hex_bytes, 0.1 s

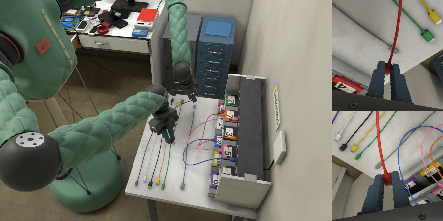R -11 885 610, 22 95 -22, 70 0 71, 15. L 111 999 933, 29 95 10, -30 0 96, 11. Base. Camera 1080, -2 76 65, 100 3 0

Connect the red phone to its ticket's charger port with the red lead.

7D38A87B27C27FF736FFF7C87D38048428018D7FFF800800800
